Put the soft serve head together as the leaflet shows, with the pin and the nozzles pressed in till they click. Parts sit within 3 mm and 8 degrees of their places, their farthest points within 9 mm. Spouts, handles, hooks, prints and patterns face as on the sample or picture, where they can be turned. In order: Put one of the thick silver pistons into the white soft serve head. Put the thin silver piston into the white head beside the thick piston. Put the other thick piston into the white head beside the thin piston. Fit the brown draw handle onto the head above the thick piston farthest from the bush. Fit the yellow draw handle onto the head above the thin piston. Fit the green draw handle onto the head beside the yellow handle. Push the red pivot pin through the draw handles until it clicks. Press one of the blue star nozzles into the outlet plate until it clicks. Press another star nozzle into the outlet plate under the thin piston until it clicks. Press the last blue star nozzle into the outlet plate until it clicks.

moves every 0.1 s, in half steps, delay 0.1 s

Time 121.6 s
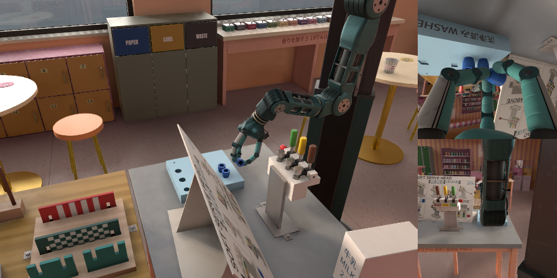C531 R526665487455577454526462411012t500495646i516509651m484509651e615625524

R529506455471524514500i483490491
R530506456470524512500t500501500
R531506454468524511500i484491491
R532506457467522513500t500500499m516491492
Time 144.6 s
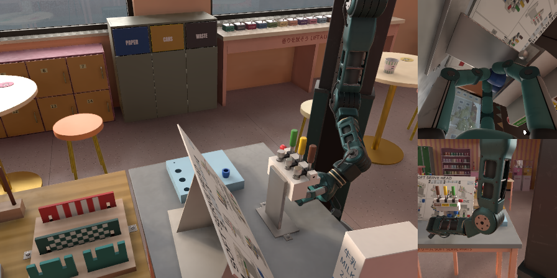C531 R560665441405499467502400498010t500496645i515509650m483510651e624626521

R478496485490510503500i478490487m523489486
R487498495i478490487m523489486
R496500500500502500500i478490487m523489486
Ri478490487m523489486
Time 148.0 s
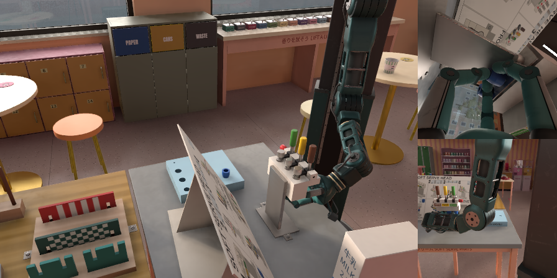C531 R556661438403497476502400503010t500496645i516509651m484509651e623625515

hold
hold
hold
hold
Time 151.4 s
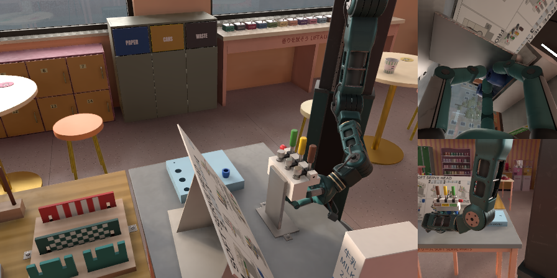C531 R556661438403496476504400504020t500487647i517510650m482511650e623625514

Rt500493503i516509504m487508503
Rt500496502i516509504m487507504
Ri516510504m486508504
Rt500498500i517510504
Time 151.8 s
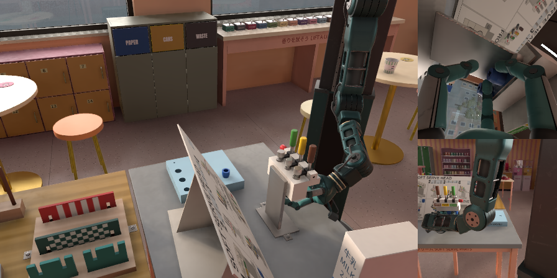C531 R557661438403496475504400504032t500475652i520512651m479512651e623625514

Ri517510504m485508504
Ri516509503
R492500499m485508503
R496504500
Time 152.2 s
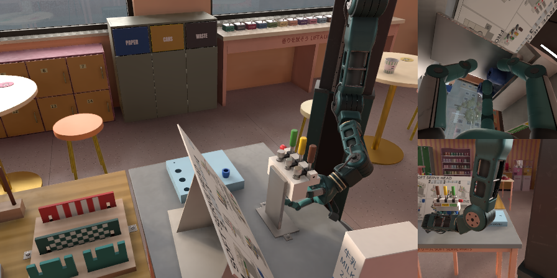C531 R557661438403495475504400504037t500473652i523514652m477513652e623625515

R510508502m485509503
R524514505i515509502
R536516512497504497500i512507502m488507502
R543514522493506495500t500497500i509505500m491505500
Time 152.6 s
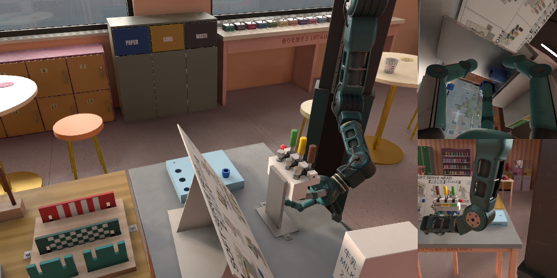C531 R560663438403496476503400504055t500473652i534520654m466520654e624625515

R541510532488510491500i495497499m505497499
R529506540486514488500i489493498m511494498
R512504552481518484500i489493498m511494498
R495504561477522482500i493496499m507496499
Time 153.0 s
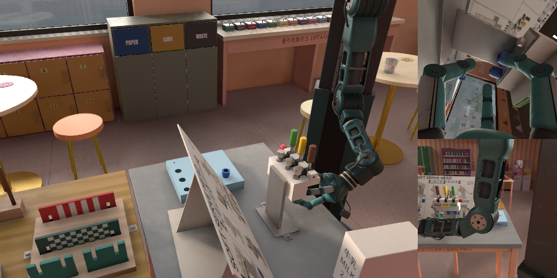C531 R567664445401501484497401513051t500470652i531518653m469518653e625625519

R483506569476524480500
R477508575478526478500
R473508578478526478500
R471510579478526478500
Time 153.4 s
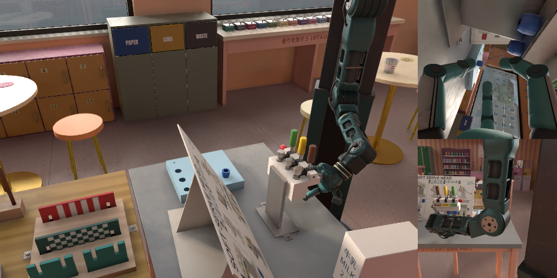C531 R564666460401514500486406530044t500470652i527515653m474515653e625626528

R471508577480528479500
R472506575480528479500
R473506569480528481500
R475504563479530483500
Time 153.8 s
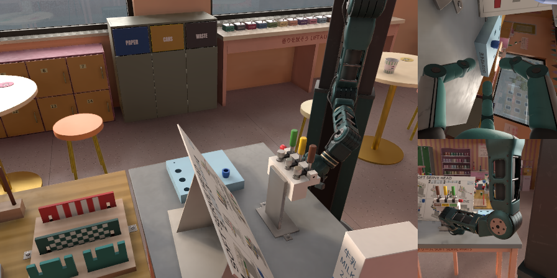C531 R558668476406530515480414547044t500470652i526515653m474515653e628625537

R476502555478530485500
R476500549478530485500
R477500542480530486500
R475498535479530487500
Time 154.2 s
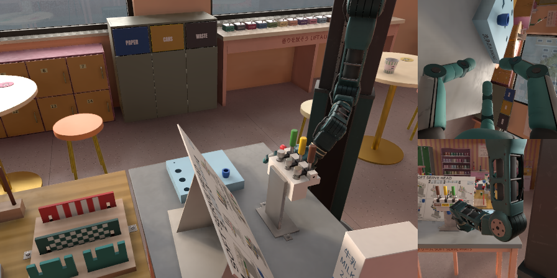C531 R553669488415544528482425563044t500470652i526515653m474515653e632625540

R473498526477530487500
R473498519477530487500
R469498513477532487500
R467496508477530487500
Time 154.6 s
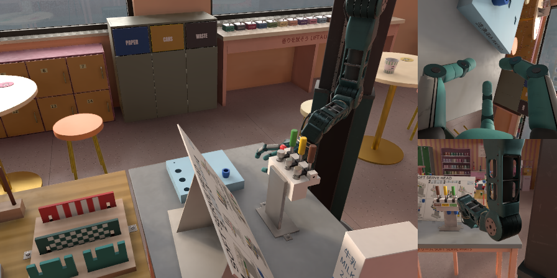C531 R548669493427557538491437577044t500470652i526515653m474515653e632625536

R462494502478530485500
R460492497478528485500
R457492489476528484500
R456490487476528484500
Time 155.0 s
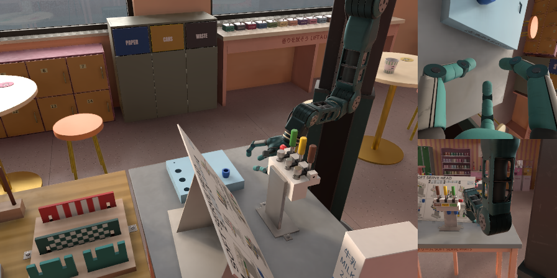C531 R541668494442570541502451587044t500470652i526515653m474515653e626626529

R452486481477528482500
R449482475477528482500
R448480473478528480500
R449478471478526480500
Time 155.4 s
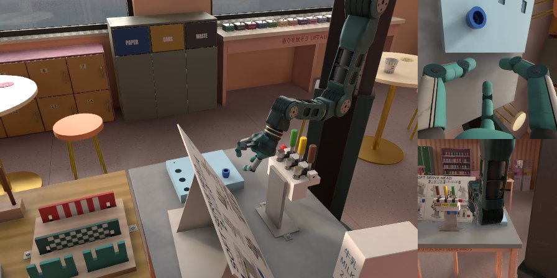C531 R532666489460583538515465592044t500470652i526515653m474515653e614625520

R449478471478526478500
R452476470478526478500
R452478470478526478500
R455482471480526479500
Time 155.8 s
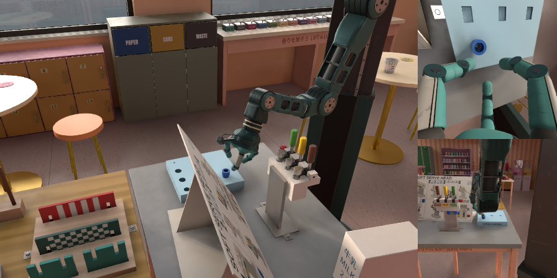C531 R522662483480593531528476593044t500470652i526515653m474515653e597620513

R460490477480526479500
R464496481480528481500
R471502486481526482500
R478506491486522486500
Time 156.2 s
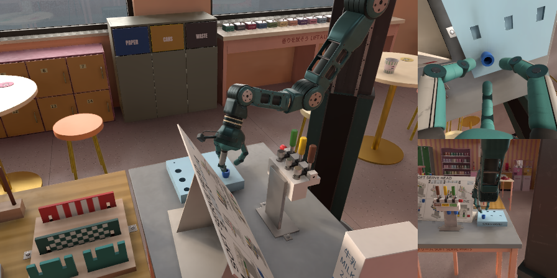C531 R515660478499598519543483589044t500470652i526515653m474515653e583613509

R484508496489516489500
R493508497493510495500
R496504499496506499500
hold
